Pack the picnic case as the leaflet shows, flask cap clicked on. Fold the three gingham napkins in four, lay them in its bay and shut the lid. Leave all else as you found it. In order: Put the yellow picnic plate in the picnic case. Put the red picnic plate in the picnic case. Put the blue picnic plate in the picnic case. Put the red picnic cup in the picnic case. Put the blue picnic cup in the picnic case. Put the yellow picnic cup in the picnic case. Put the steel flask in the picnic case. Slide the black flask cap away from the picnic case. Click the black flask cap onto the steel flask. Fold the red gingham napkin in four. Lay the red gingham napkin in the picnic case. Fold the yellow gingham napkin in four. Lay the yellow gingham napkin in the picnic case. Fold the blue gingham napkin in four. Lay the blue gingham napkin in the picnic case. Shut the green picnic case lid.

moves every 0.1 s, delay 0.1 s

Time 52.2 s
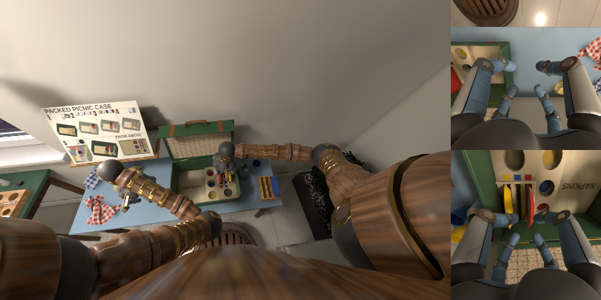C557 R500712356491598516422483560050t500465679i535500679m500535679r466500679e607629326 L398692310500600500439500421065t500542679i542500679m500458679r458500679e486657267

R531494490500500499500
R534497490500501498500t500502499i496500498m500495498r505500498e528488489
R534499490t500505498i491500496m500491496r509500496e527487488
R534500491499501499500t500501500i500499500m500499500r500501500e527488486
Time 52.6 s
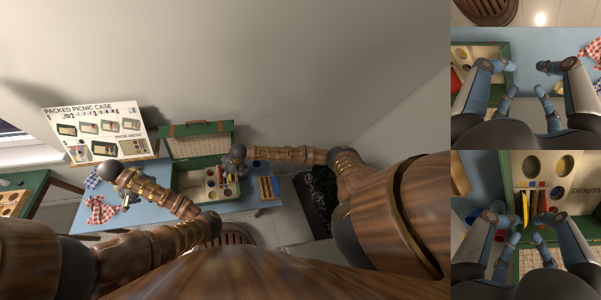C557 R513709352492598517422483561041t500470678i530500679m500530679r470500679e620625321 L398692310500600500439500421065t500542679i542500679m500458679r458500679e486657267

R534500492499501499500t500500501i502500501m500502501
R534500492500501498500i504500502m500504502r496500502
R534500491500501498500r498500501
R534500491500502499500
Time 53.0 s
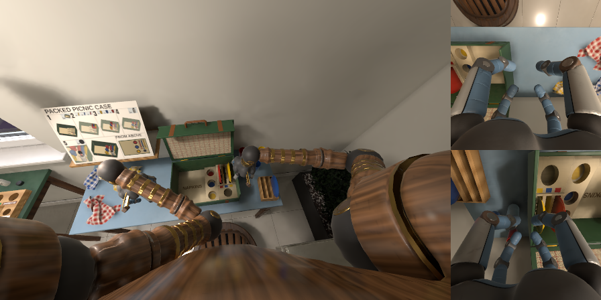C557 R529710348494598517423485562038t500471679i529500678m500529678r471500679e632619313 L398692310500600500439500421065t500542679i542500679m500458679r458500679e486657267

R533500491500502499500
R534500491
R533500491500501498500
R534500491
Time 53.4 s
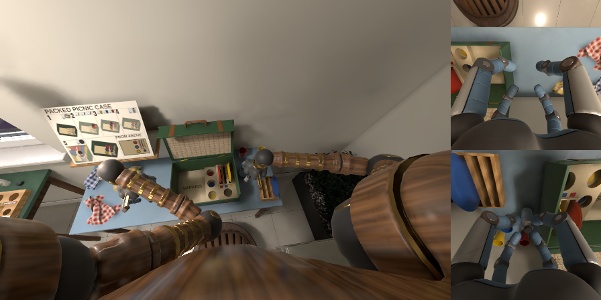C557 R544710345495598517424485563039t500471679i529500679m500529679r471500679e643613304 L398692310500600500439500421065t500542679i542500679m500458679r458500679e485657267

R533500491500501499500
R534500492500501499500e520480482
R534501491500501499500
R533502490500501499500
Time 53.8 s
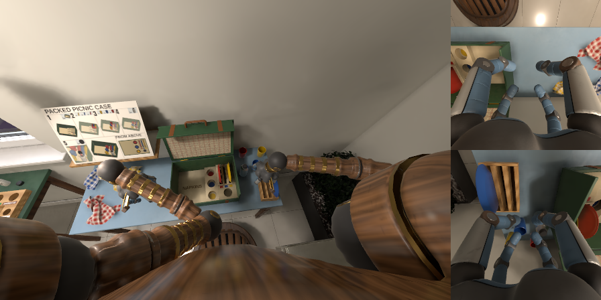C557 R558710341497598518425486564039t500471679i529500679m500529679r471500679e653606294 L398692310500600500439500421065t500542679i542500679m500458679r458500679e485658267

R532504489
R531507488
R530510488
R527514489
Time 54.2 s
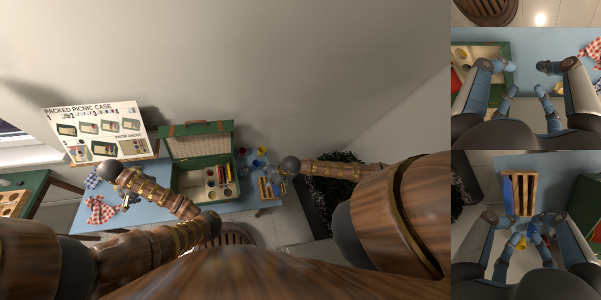C557 R573712337498598518425487565039t500471679i529500679m500529679r471500679e660598284 L398692310500600500439500421065t500542679i542500679m500458679r458500679e485658267

R522517491
R513520495
R504522499
R499521501
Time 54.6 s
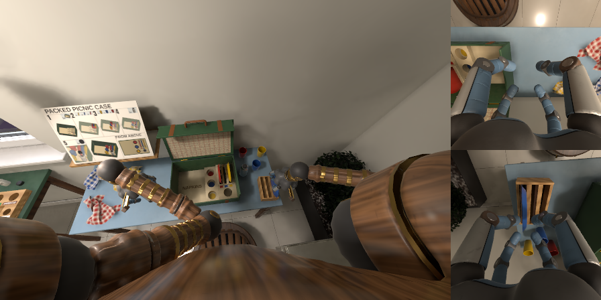C557 R584720334498598518425487565039t500471679i529500679m500529679r470500679e662597277 L397692310500600500439500421065t500542679i542500679m500458679r458500679e485658268

R498518502
R499513501
R499508499
R499503499
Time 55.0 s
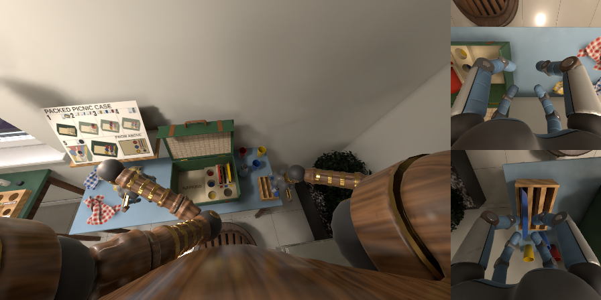C557 R584729334498598517425487565039t500471679i529500679m500529679r470500679e660602277 L398692310500600500439500421065t500542679i542500679m500458679r458500679e485658267

hold
R499499499
hold
Rt500502500i498500500m500498500r503500500
Rt500505500i496500500m500495500r505500500
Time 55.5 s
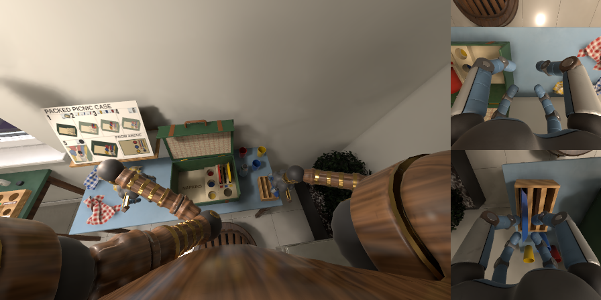C557 R584730335498598517425487565039t500471679i529500679m500529679r470500679e660603278 L398692310500600500439500421065t500542679i542500679m500458679r458500679e485658267

Ri496500500r505500500
Rt500505500i496500500m500495500r505500500
Rt500505500i495500500m500495500r505500500
Rt500505500m500495500r506500500
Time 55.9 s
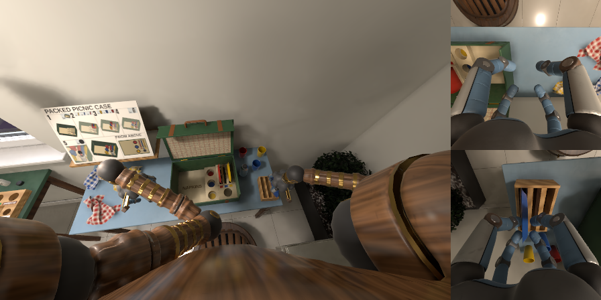C557 R584730335498598518425487565028t500477679i525500679m500524679r476500679e660603278 L398692310500600500439500421065t500542679i542500679m500458679r458500679e485658267

Rt500505500i495500500m500495500r506500500
Rt500505500i495500500m500495500r506500500
Rt500505500i495500500m500495500r506500500
Rt500505500i495500500m500494500r506500500
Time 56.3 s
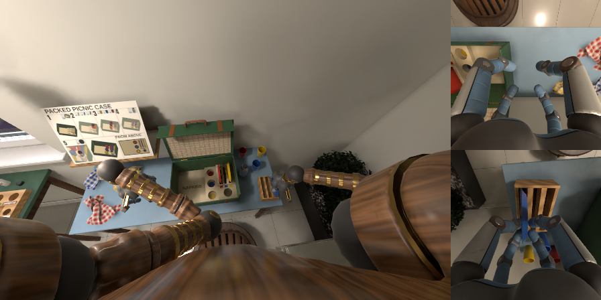C557 R584730335498598518425487565016t500483679i520500679m500518679r483500680e660603278 L398692310500600500439500421065t500542679i542500679m500458679r458500679e485658267

Rt500500499i495500500m500499499r506500499
Rt500499500i500500499r507500499
Rt500502499i497500498m499496498r503500498
Rt500506498i493499496m499491497r506501496
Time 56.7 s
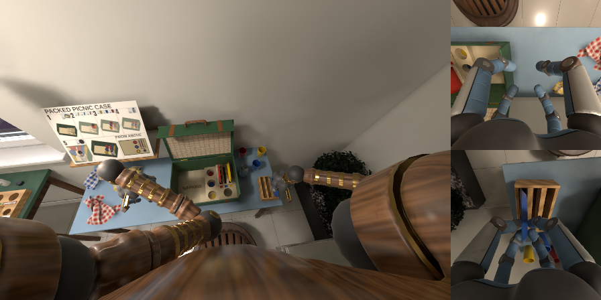C557 R584730335498598517425487565014t500484679i518500679m501517679r488500680e660603278 L398692310500600500439500421065t500542679i542500679m500458679r458500679e485658267

Rt500509496i488499494m499487494r510501493
Rt500509496i487499494m499486493r513501493
Rt500507496i488499494
Rr512500493
Rr511500493
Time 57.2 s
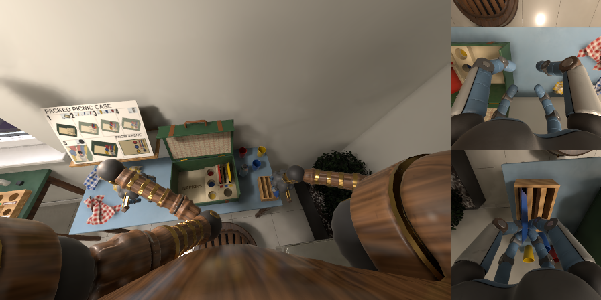C557 R584730335498598518425487565007t500487678i515501678m502514679r489500679e660603277 L398692310500600500439500421065t500542679i542500679m500458679r458500679e485658267

Rm497488493
hold
Rr510501494
hold
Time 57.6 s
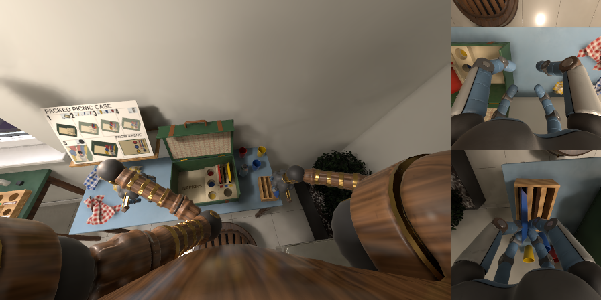C557 R584730334498598518425487565007t500487678i514501678m501513678r489499678e660603277 L398692310500600500439500421065t500542679i542500679m500458679r458500679e485658267

hold
R499496499
R499492499
R499487499i490497495m496488494r510502495
R499484499
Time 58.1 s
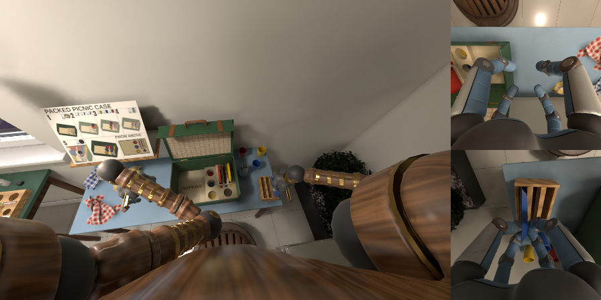C557 R584729335498598518425487565007t500487678i514501678m501513678r489499678e660602277 L398692310500600500439500421065t500542679i542500679m500458679r458500679e485658267

R499481499
R499477499t500507496
R499472499
R498470498i490496494
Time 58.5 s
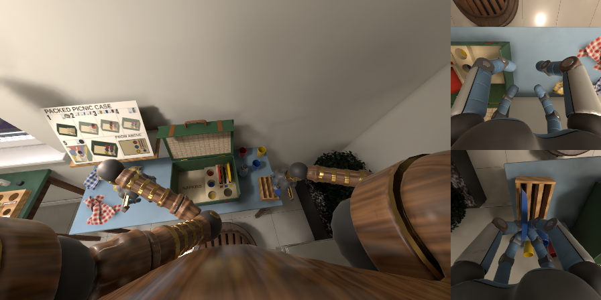C557 R584720335498598518425487565007t500487678i514501678m501513679r489499679e662597277 L398692310500600500439500421065t500542679i542500679m500458679r458500679e485658267

R497469500500500499500m496488493
R495469501r510503494
R492470502i491497495m495489493e502482511
R489472504
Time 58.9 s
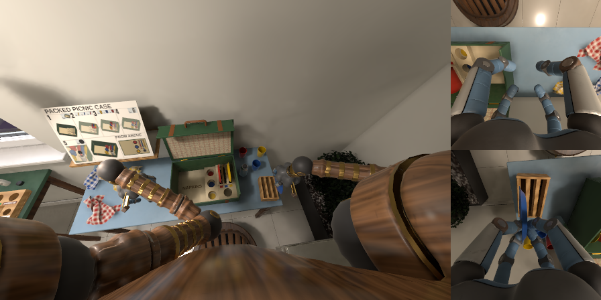C557 R583707335499598518425487565006t500487678i514501678m501513679r489499679e665589278 L398692310500600500439500421065t500542679i542500679m500458679r458500679e485658267

R488472505
R487472505
R487471505
R487472505
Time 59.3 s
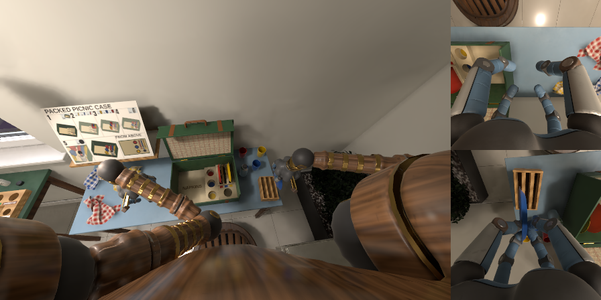C557 R579696337499598518425488565006t500487678i514501678m501513678r489499678e665583284 L398692310500600500439500421065t500542679i542500679m500458679r458500679e485658267

R485475505
R482479504
R477485504500499501500i492496495m495488493r509503495
R472491504
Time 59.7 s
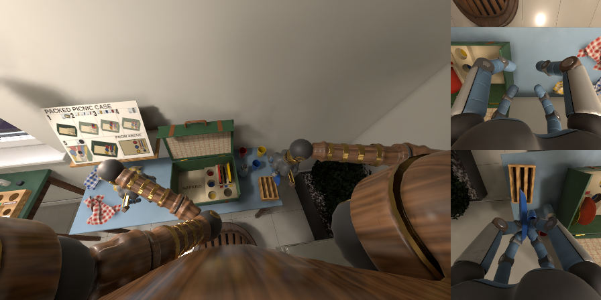C557 R573685340499598517425488565006t500487678i514501678m501513678r489499678e663580290 L398692310500600500439500421065t500542679i542500679m500458679r458500679e485658267

R470494504500499501500
R469495504500498502500e485509526
R469495504
R469494503500498501500
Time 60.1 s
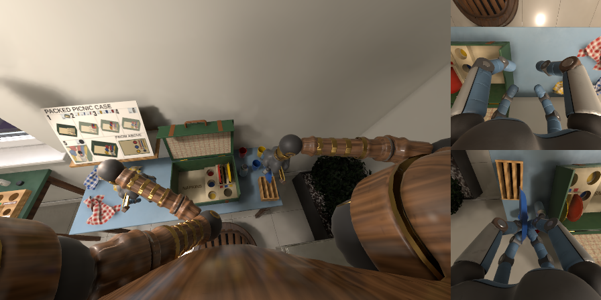C557 R560681342496598517424486564006t500487678i514501678m501513678r489499678e658584301 L398692310500600500439499421065t500542679i542500679m500458679r458500679e485658267

R469494503500498501500
R469495504500499502500t500508496i492495496m494488493r509504495
R470495504500499502500
R470495503500498501500
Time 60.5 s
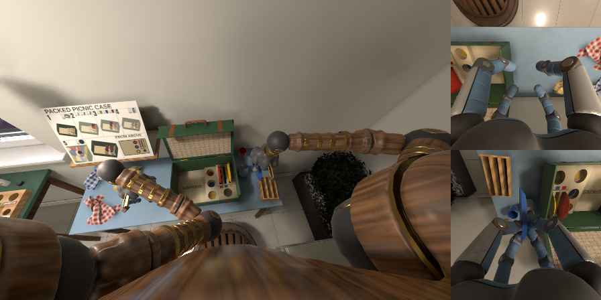C557 R546679345494598517423485562006t500487678i514501678m501513678r489499678e650589312 L398692310500600500439500421065t500542679i542500679m500458679r458500679e485657267

R470495503500498501500e478506525
R469496503e477507524
R468497503e475510523
R468498502e474511522
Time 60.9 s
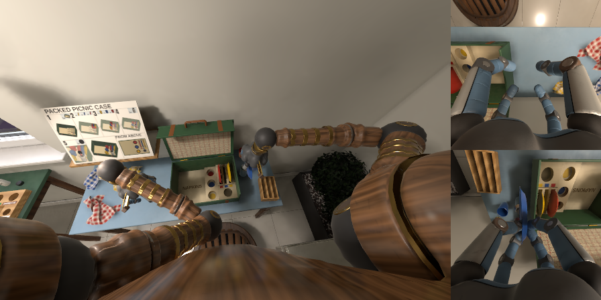C557 R533677347492598516422484560006t500488678i514501678m501513678r489499678e640593323 L398692310500600500439499421065t500542679i542500679m500458679r458500679e485657267

R469500502e473511521
R470500502e473510520
R469500501e472509519
R468500502t499508495i493495496m495488493e471509518
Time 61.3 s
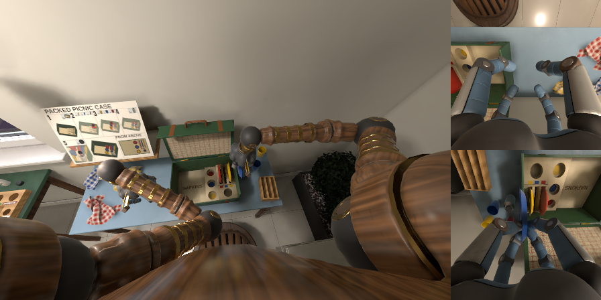C557 R521677348493598516422484560006t500488678i514501678m501513678r489499678e628598333 L398692310500600500439500421065t500542679i542500679m500458679r458500679e486657267

R469501502e471508517
R470502503
R475505506
R482510510
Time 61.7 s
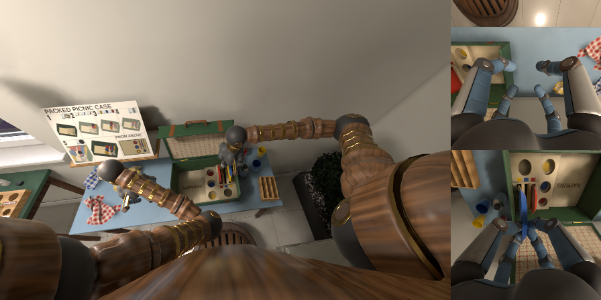C557 R506678350493598516422484560006t500488678i514501678m501513678r489499678e615601340 L398692310500600500439500421065t500542679i542500679m500458679r458500679e486657267

R489515514501500501500
R495519515
R498523512
R499526508e497508497
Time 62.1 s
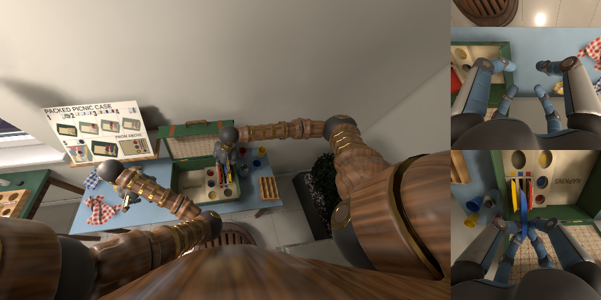C557 R501685356492598516422484560006t500488678i514501678m501513678r489499678e610605342 L398692310500600500439500421065t500542679i542500679m500458679r458500679e486657267

R499528503e497509497
R499528501t499509495i493494496
R500526499
R500522500
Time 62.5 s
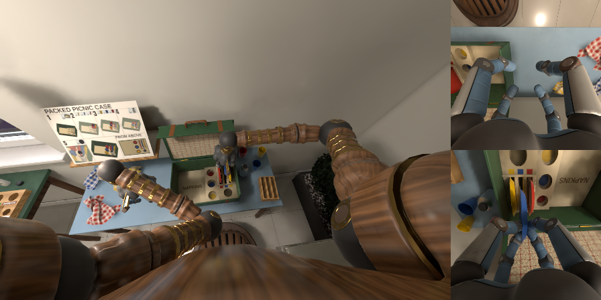C557 R500696359492598516422484560006t500488678i514501678m501513678r489499678e608610340 L398692310500600500439500421065t500542679i542500679m500458679r458500679e486657267

R500519499
R500515499
R500511499
R499507499
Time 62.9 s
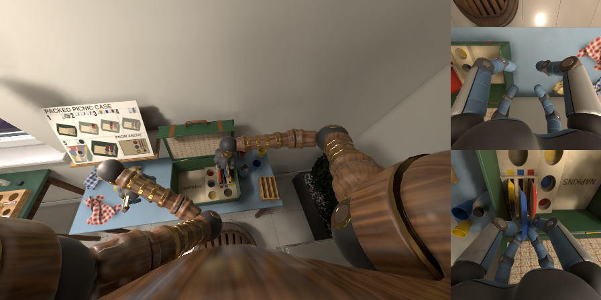C557 R501707359492598516422484560006t500488678i514500678m501513678r489499678e607614338 L398692310500600500439500421065t500542679i542500679m500458679r458500679e486657267

R499503499
hold
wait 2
R500500499
R500501499
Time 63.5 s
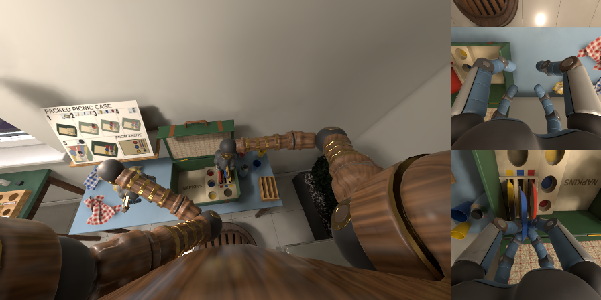C557 R500709359492598516422483560006t500488678i514500678m501513678r489499678e607615337 L398692310500600500439500421065t500542679i542500679m500458679r458500679e486657267

R500502499
R500504500
R499505500
R499505499
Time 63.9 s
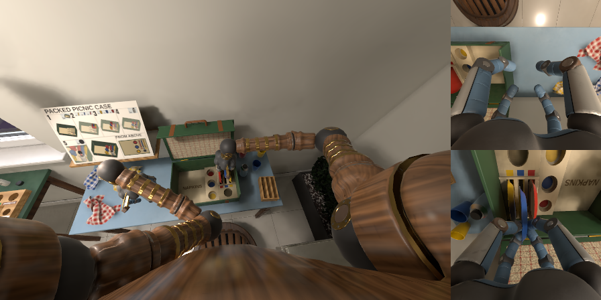C557 R501710359492598516422483560006t500488678i514500678m501513678r489499678e607616337 L398692310500600500439500421065t500542679i542500679m500458679r458500679e486657267

R500504499e498499502
R500504499
R499504499
R499505498
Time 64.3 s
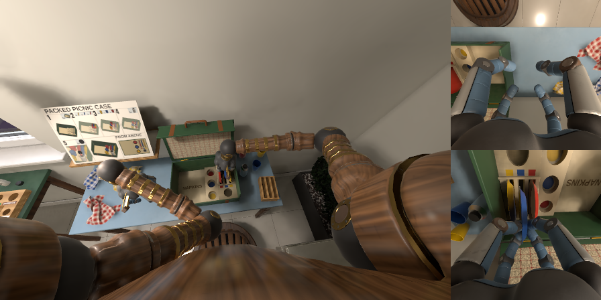C557 R501713360492598517422483560006t500488678i514500678m501513678r489499678e606616337 L398692310500600500439500421065t500542679i542500679m500458679r458500679e486657267

R500505499
R500505499
R500504499
R499504499
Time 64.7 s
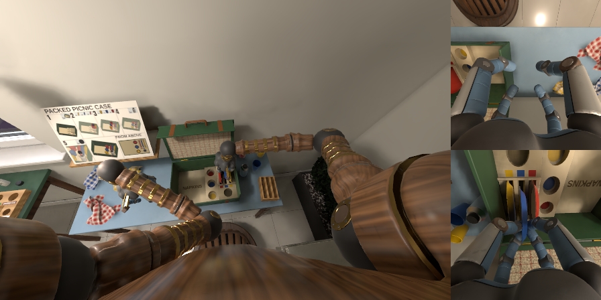C557 R501716360492598516422483560006t500488678i514500678m501513678r489499678e605617336 L398692310500600500439500421065t500542679i542500679m500458679r458500679e486657267

R499504499
R500505499
R500505499
R500504499
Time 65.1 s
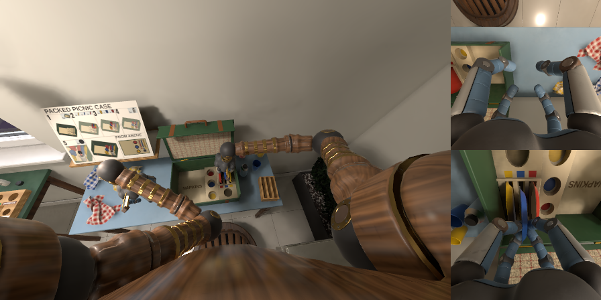C557 R501718360492598516422483560006t500488678i514500678m501513678r489499678e605619336 L398692310500600500439500421065t500542679i542500679m500458679r458500679e486657267

R500504499
R500505499
R500505498
R500504498
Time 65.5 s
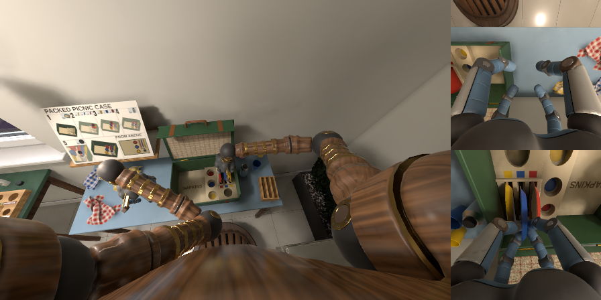C557 R501720360492598516422483560006t500488678i514501678m501513678r489499678e605620335 L398692310500600500439500421065t500542679i542500679m500458679r458500679e486657267

R500504499
R499505499
R499505499
R500505499
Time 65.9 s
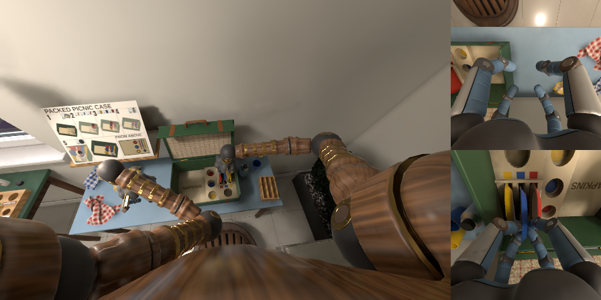C557 R500723360492598516422483560006t500488678i514500678m501513678r489499678e604621335 L398692310500600500439500421065t500542679i542500679m500458679r458500679e486657267

R500504499t499509495i494494497r508504496
R500503499
hold
R500500499
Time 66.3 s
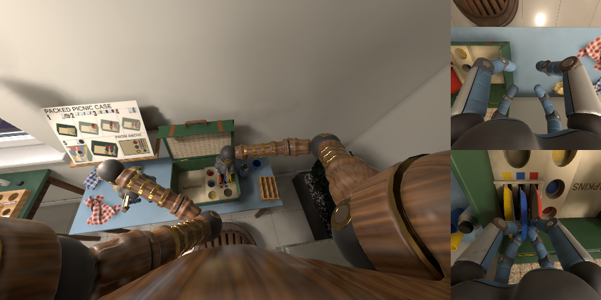C557 R500725360492598516422483560006t500488678i514500678m501513678r489499678e604622334 L398692310500600500439500421065t500542679i542500679m500458679r458500679e486657267

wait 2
R501499499t499508496i494496497m496489494r507503496
R502499499t500504498i497498498m498495497r503501498
R502498499t500499500i501500500m500501500r499500500
R502498499
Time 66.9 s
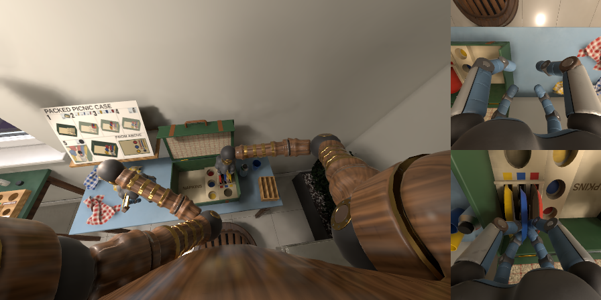C557 R501725360492598516422483560006t500487678i515501678m501513678r489499678e604622334 L398692310500600500439500421065t500542679i542500679m500458679r458500679e486657267

Rt500498500i502499500m499501500r498500500
Rt500498500i502499500m499502500r498500500
Rt500497500i504499500m499504500r496501500
Rt500491500i509499500m499509500r488501500
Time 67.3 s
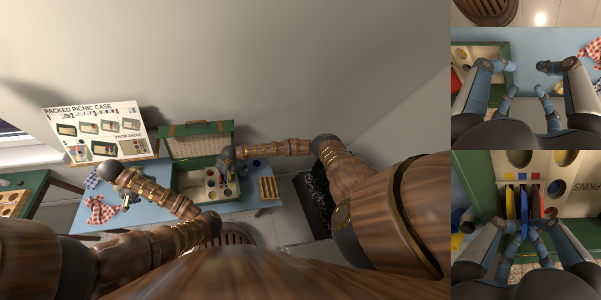C557 R502725360492598516422483560011t500485678i517501678m502515679r486498679e605622334 L398692310500600500439500421065t500542679i542500679m500458679r458500679e486657267

Ri507499500m499508500r487502499
Rr490501500
Rt500499501i501500501m499502501r497501501
Rr501500501
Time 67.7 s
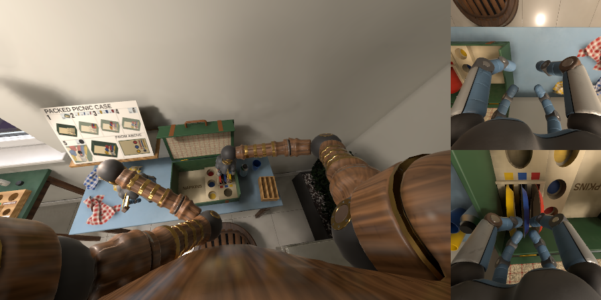C557 R502725360492598516422483560028t500476678i524500678m501523679r475500678e604622334 L398692310500600500439500421065t500542679i542500679m500458679r458500679e486657267

Rt500496500i504500500m500504500r499500500
R500496499i505500500
R500492499t500498500i504500500m500502500r499500500e500493505
R500487499t500495500i506500500m500506500r494500500e501491506
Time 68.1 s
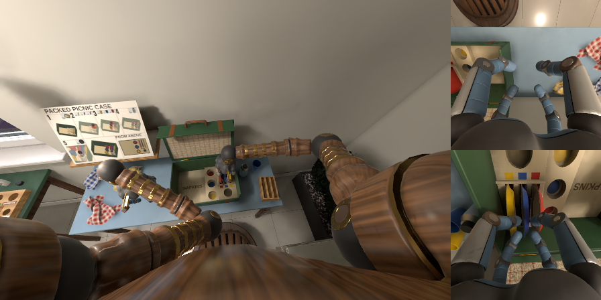C557 R502725360492598516422483560034t500473679i526500678m500526679r474500679e605621334 L398692310500600500439500421065t500542679i542500679m500458679r458500679e486657267

R500484499t500490500i510500500m500511500r489500500
R500483499t500485500i515500500m500516500r484500500
R500483499t500483500i517500500m500518500r482500500
R500484499t500482500i518500500m500518500r482500500
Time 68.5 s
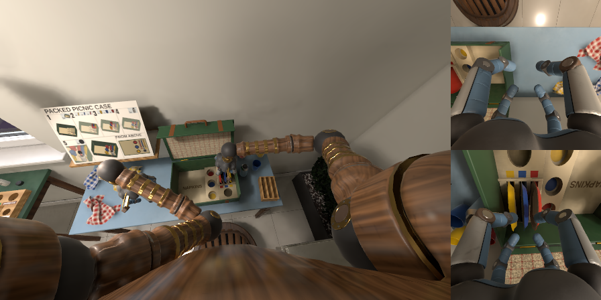C557 R502717360492598517422483560059t500460679i539500678m500539679r461500678e606618336 L398692310500600500439500421065t500542679i542500679m500458679r458500679e486657267

R499484499m500513500r487500500
R499486499
R499490499
R500495499
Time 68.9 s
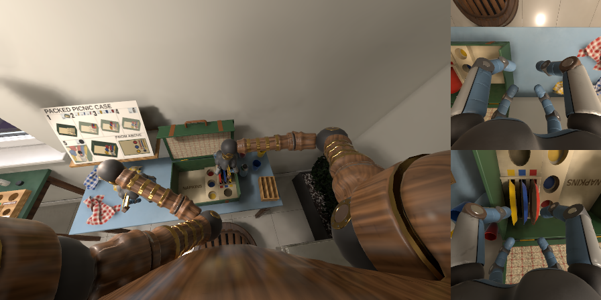C557 R502711360492598517422483560089t500445679i554500678m500554679r446500679e607616337 L398692310500600500439500421065t500542679i542500679m500458679r458500679e486657267

hold
hold
hold
R503499499t500506500i495500500m500494500r505500500
R507498500t500511500i490500500m500489500r511500500
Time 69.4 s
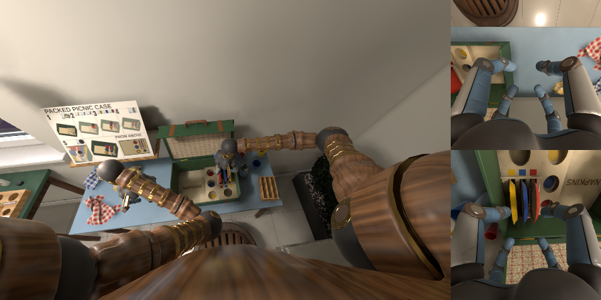C557 R502710360492598516422483560090t500445679i554500678m500554679r446500679e608615337 L398692310500600500439500421065t500542679i542500679m500458679r458500679e486657267

R513497500t500512500i489500500m500488500r511500500
R518496500t500512500i489500500m500488500r511500500
R523496501t500510500i489500500m500489500r511500500e519488495
R527495502t500505500i496500500m500495500r505500500
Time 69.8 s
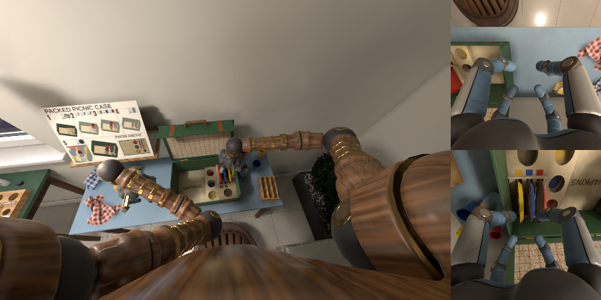C557 R507709360492598517422483560065t500458679i543500679m500543679r457500679e613613335 L398692310500600500439500421065t500542679i542500679m500458679r458500679e486657267

R530494503499499500500t500503500i496500500m500496500r505500500
R531495503499498500500t500502499i497500499m500496499r503500499
R529496505500495499500t500505498i493500497m500492497r507500497
R523498505500493499500t500504500i497500500m500496500r504500500
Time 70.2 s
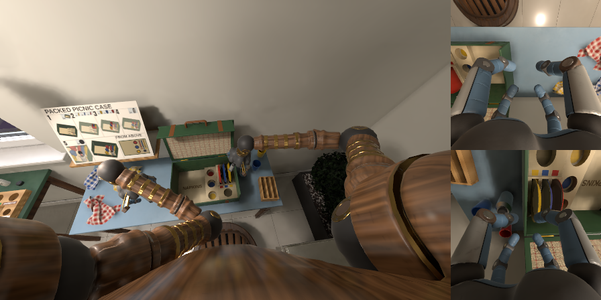C557 R522708362491598516421483558050t500465678i536500678m500535679r465500678e624607331 L398692310500600500439500421065t500542679i542500679m500458679r458500679e486657267

R518499506500490499500i493500501m500497501r508500501
R513501507500488499500t500502501i494500502m500498501r501500502
R511501508500487499500t500504501i497500501m500496501r504500501e503481507
R511501508500487499500t500502500m500499500r501500500e502481508
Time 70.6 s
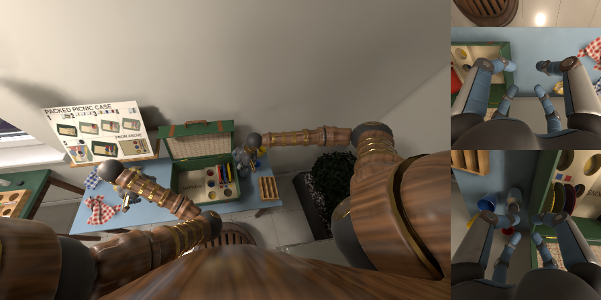C557 R529708365490598515413484547042t500469679i530500679m500531679r470500679e630601329 L398692310500600500439500421065t500542679i542500679m500458679r458500679e485657267

R511501508500487499500t500503499i495500498m500495498r507500498
R511501507500486499500t500502500i497500500m500498500r502500500
R512502507501486499500t500503499i496500498m500496498r504500498
R512502507501487499500t500505498i494500497m500493497r506500497
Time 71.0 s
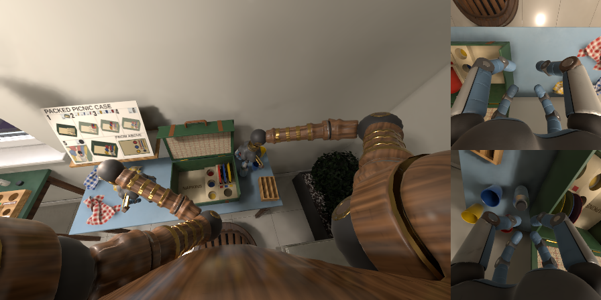C557 R535709369489599512404486525034t500473679i526500678m500527678r474500678e631592332 L398692310500600500439500421065t500542679i542500679m500458679r458500679e486657267

R511501507500487499500t500500501i501500501m500500501r499500501
R510501508500487499500t500498501r497500502
R510501508500487498500m500504502
R511501507500487498500t500499500e496485508
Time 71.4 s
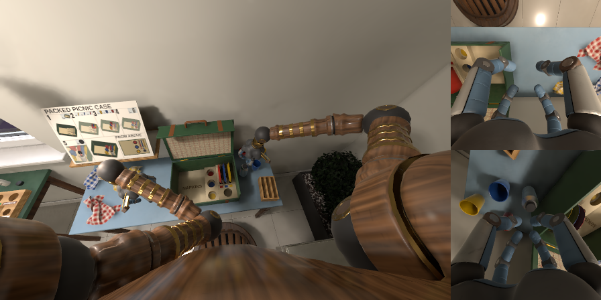C557 R540710373488599510401487505032t500473679i526500679m500525679r474500679e632586334 L398692310500600500439500421065t500542679i542500679m500458679r458500679e485657267

R511501507500487499500e497484507
R511502507500486499500
R511503508501487499500
R508503510501488499500
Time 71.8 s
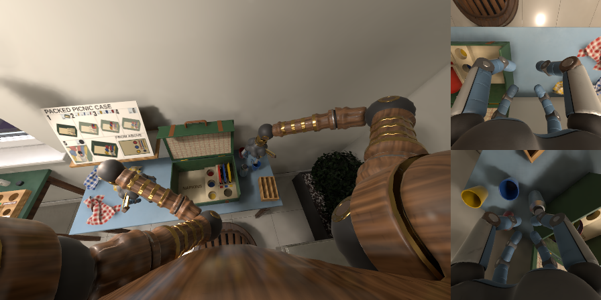C557 R545711376488599508402489486034t500473679i527500679m500527679r474500679e631580336 L398692310500600500439500421065t500542679i542500679m500458679r458500679e486657267

R505506513500490499500
R501510517500493499500
R496515522500496500500e489522503
R492518525e487532501
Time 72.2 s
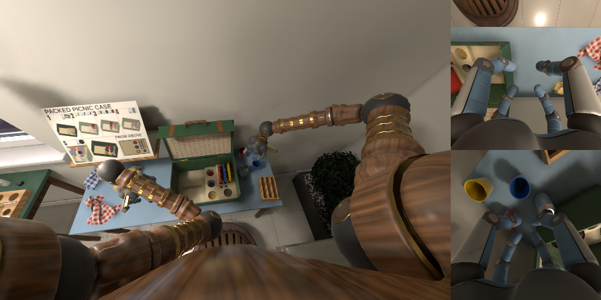C557 R548715384488599506405490470034t500473679i527500679m500527679r474500679e628579339 L398692310500600500439500421065t500542679i542500679m500458679r458500679e485657267

R491521524
R491523523
R490523519
R491521513
